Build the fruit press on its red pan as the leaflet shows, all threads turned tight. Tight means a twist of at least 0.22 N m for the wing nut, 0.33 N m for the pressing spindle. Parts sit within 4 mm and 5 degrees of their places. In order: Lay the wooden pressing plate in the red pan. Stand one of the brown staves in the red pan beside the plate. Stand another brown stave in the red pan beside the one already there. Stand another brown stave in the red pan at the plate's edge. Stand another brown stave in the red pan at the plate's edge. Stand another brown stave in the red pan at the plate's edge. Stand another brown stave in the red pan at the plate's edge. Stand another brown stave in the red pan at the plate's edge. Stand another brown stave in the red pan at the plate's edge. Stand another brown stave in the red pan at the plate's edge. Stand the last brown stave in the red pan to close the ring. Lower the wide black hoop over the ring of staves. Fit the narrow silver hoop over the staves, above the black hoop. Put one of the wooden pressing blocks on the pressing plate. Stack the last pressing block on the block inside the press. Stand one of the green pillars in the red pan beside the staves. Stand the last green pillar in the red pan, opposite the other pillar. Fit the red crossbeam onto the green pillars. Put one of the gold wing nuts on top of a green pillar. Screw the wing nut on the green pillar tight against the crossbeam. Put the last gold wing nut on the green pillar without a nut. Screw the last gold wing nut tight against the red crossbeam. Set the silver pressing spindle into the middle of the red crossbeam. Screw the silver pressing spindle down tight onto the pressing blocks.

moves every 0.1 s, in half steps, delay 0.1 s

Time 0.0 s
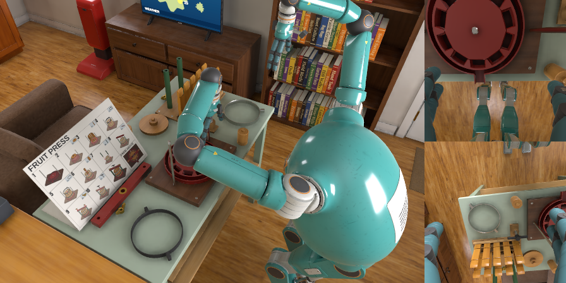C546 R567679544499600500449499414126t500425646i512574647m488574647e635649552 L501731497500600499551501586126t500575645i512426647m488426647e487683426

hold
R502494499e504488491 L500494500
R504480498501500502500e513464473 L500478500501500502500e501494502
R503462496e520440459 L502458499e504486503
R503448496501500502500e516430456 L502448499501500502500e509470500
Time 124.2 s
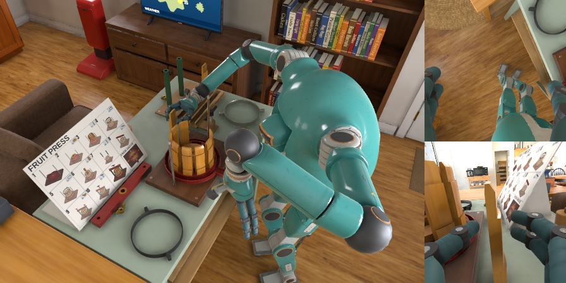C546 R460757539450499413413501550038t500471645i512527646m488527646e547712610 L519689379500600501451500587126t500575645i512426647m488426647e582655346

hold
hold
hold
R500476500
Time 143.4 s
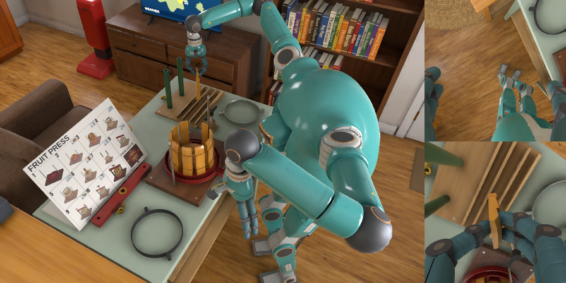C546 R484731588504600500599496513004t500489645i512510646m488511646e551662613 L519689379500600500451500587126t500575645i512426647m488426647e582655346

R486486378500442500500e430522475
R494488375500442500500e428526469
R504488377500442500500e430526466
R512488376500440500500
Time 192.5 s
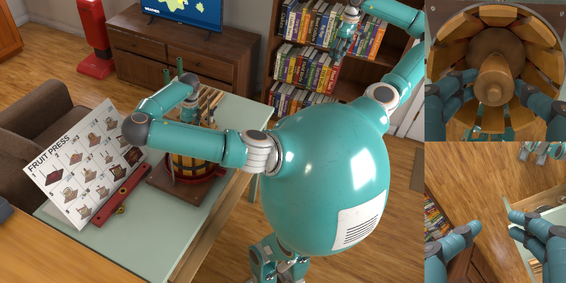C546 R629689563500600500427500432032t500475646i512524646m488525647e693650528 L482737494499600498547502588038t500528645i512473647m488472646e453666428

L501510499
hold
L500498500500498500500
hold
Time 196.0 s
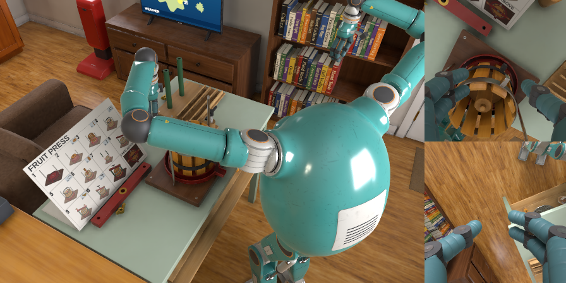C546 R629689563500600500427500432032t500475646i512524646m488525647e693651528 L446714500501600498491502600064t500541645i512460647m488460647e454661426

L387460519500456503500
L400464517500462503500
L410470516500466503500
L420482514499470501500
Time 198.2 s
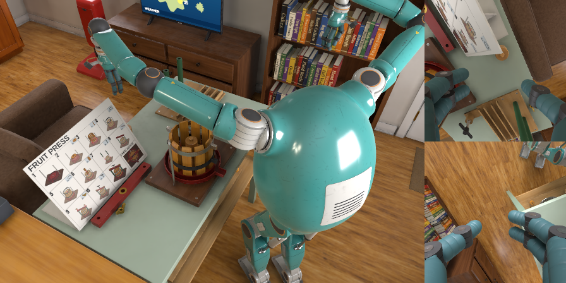C546 R625689587500600499426500432032t500475646i512524646m488525647e689651549 L406704531501600498446502584064t500541645i512460647m488460647e456662475

B519495500
hold
hold
hold
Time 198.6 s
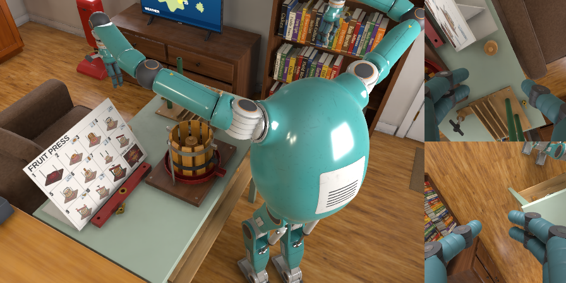C546 R624689595500600499426499432032t500475646i512524646m488525647e687651559 L404704538501600498446502584064t500541645i512460647m488460647e454661486

hold
hold
hold
hold
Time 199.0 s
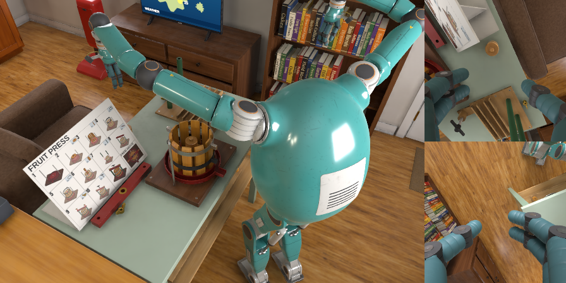C546 R624689594500600499426500432032t500475646i512524646m488525647e687651559 L405704538501600498446502584064t500541645i512460647m488460647e454661485

hold
hold
hold
L497526506
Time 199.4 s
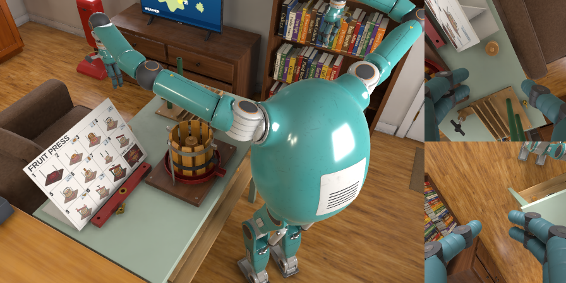C546 R624689594500600500426500432032t500475646i512524646m488525647e687651559 L405704537501600498446502584064t500541645i512460647m488460647e454661485

L496554510
L492586514
L490610516
L490622516
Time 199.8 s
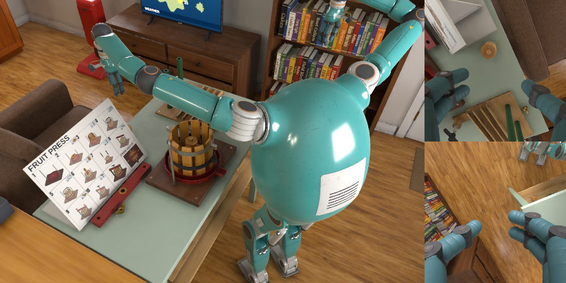C546 R624689594500600500426500432032t500475646i512524646m488525647e687651559 L403718540501600498447502584064t500541645i512460647m488460647e453667486

L493622513
L500620503
L505614491
L510592481
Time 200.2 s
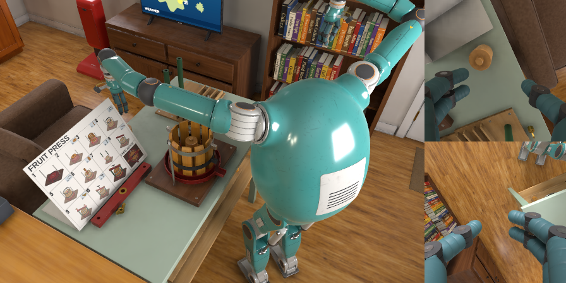C546 R624689594500600500426500432032t500475646i512524646m488525647e687651559 L403745541501600498447502585064t500541645i512460647m488460647e452680488

L511564477
L507530484
hold
L501500501
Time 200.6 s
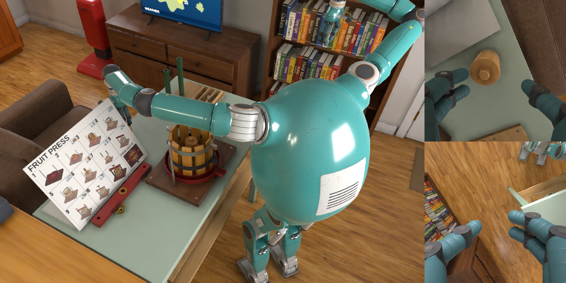C546 R624689594500600500426500432032t500475646i512524646m488525647e687651559 L404756537501600498447502585064t500541645i512460647m488460647e450685481

hold
L501502499
L503506491
L507510487
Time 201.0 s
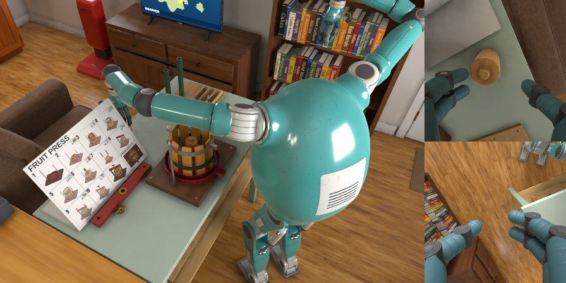C546 R624689594500600500426500432032t500475646i512524646m488525647e687651559 L405757537501600498447502585064t500541645i512460647m488460647e450685481

L508512486
L508514486
L505518491
L500522497
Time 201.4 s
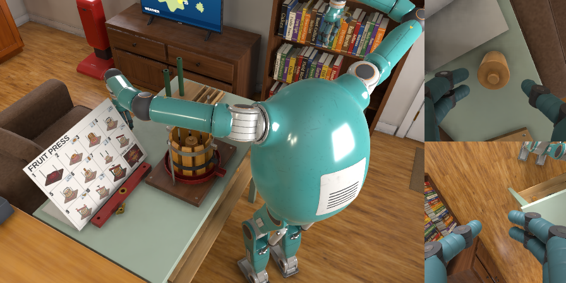C546 R624689594500600500426500432032t500475646i512524646m488525647e687651559 L407760534501600498447502585064t500541645i512460647m488460647e448686476

L500526500
L500528500
L500526500
L500524500
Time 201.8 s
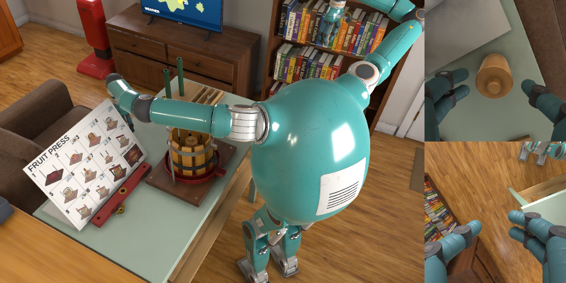C546 R624689594500600500426500432032t500475646i512524646m488525647e687651559 L406765534501600498447502585064t500541645i512460647m488460647e449688477

L500514500
hold
L500500500
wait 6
Lt500495500i500505500m500505500
hold
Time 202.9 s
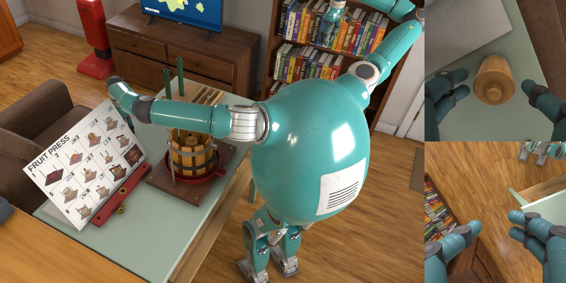C546 R624689594500600500426500432032t500475646i512524646m488525647e687651559 L406768534501600498447502585064t500541645i512460647m488460647e449690477

L500498500t500495500i500505500m500505500
Lt500495500i500505500m500505500
Lt500495500i500505500m500505500
Lt500495500i500505500m500505500
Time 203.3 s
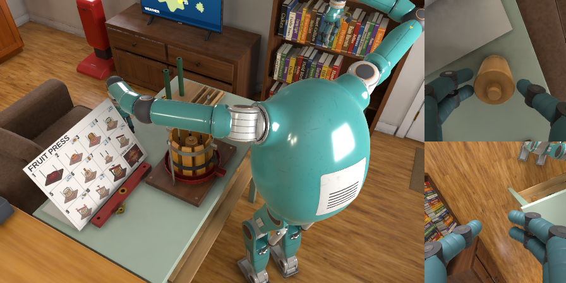C546 R624689594500600500426500432032t500475646i512524646m488525647e687651559 L406767534501600498447502585051t500535645i512466647m488466647e449690477

Lt500495500i500506500m500505500
Lt500495500i500506500m500506500
Lt500495500i500506500m500506500
Lt500494499i500505499m500504499
Lt500483495i500513496m500512496
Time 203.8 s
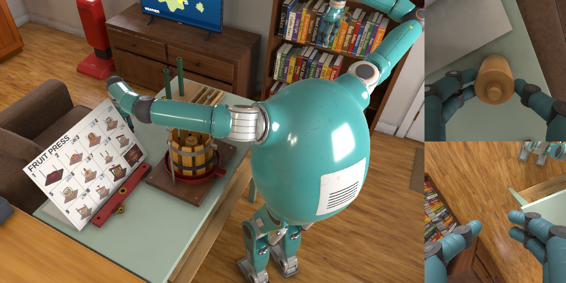C546 R624689594500600500426500432032t500475646i512524646m488525647e687651559 L407767534501600498447502585041t500530646i512472647m488472647e449690477

Lt500473489i500521493m500520493
Lt500471488i500522492m500522493
Lt500470488i500523492m500523493
hold
hold
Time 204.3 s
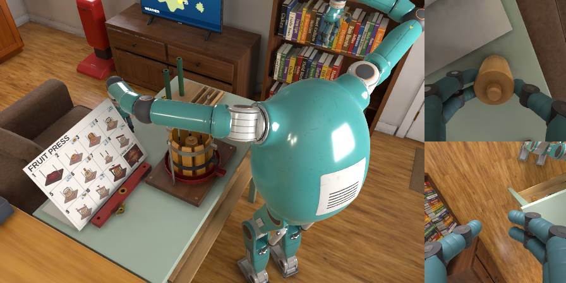C546 R624689594500600500426500432032t500475646i512524646m488525647e687651559 L406767534501600498447502585038t500528645i512473647m488473646e449690477

L500476500
L502450504500502500500
L503424525500516500500
L517416546500530500500
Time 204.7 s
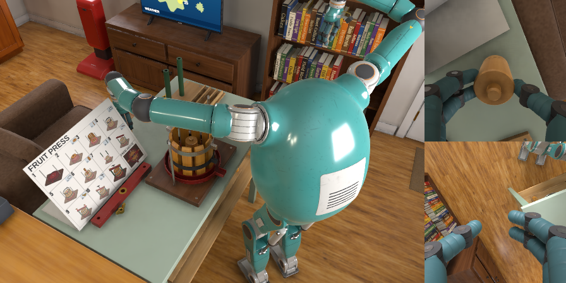C546 R624689594500600500426500432032t500475646i512524646m488525647e687651559 L407760535501600498448502586038t500528645i512473647m488473646e448687476

L549420550500536500500
L583430541500538500500
L600436532500538500500
L604440527500538500500
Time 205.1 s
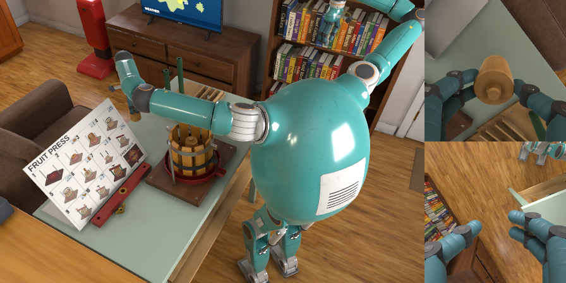C546 R624689594500600499426500432032t500475646i512524646m488525647e687651559 L419744545500600498474502597038t500528645i512473647m488473646e449679479

L607442525501538499500
L605442518501538499500e501466496
L606442510500538500500
L609442502500538500500
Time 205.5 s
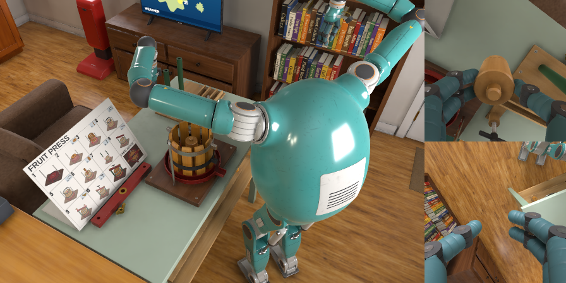C546 R624689594500600499426500432032t500475646i512524646m488525647e687651559 L440733550500600499499501600038t500528645i512473647m488473646e449672477

L607442498500538500500
L609440493499540499500
L609444491499538499500
L607444489499538499500
